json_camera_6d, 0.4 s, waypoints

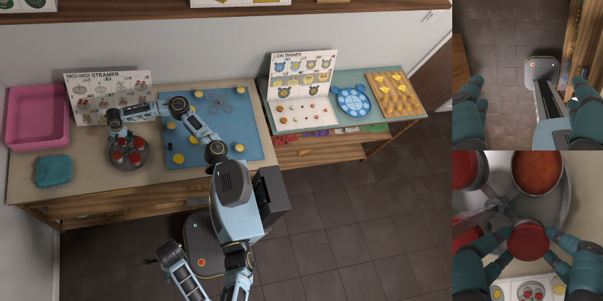R -545 -57 1657, -13 43 89, -99 -6 -12, 41, tips 19 -27 130, 19 30 130, -19 30 131, -19 -28 130. L -208 413 1180, -13 43 89, -21 -89 40, 112, tips 19 66 131, 19 -66 131, -19 -66 131, -19 66 131. Base. Camera 1607, 14 -43 -89
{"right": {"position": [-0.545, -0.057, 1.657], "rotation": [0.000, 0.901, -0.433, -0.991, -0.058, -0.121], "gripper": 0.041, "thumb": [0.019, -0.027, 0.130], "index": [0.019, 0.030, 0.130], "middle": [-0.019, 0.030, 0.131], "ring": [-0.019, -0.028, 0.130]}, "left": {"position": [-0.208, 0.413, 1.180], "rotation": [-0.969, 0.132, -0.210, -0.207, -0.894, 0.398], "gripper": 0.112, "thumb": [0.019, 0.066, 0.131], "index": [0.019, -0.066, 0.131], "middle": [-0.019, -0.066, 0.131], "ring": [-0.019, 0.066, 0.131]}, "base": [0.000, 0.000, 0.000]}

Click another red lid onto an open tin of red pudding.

{"right": {"position": [-0.545, -0.058, 1.655], "rotation": [-0.016, 0.900, -0.435, -0.990, -0.074, -0.118], "gripper": 0.026, "thumb": [0.018, -0.014, 0.127], "index": [0.019, 0.007, 0.124], "middle": [-0.019, 0.007, 0.124], "ring": [-0.019, -0.008, 0.124]}, "left": {"position": [-0.207, 0.413, 1.180], "rotation": [-0.969, 0.131, -0.211, -0.207, -0.894, 0.397], "gripper": 0.112, "thumb": [0.019, 0.066, 0.131], "index": [0.019, -0.066, 0.131], "middle": [-0.019, -0.066, 0.131], "ring": [-0.019, 0.066, 0.131]}, "base": [0.000, 0.000, 0.000]}
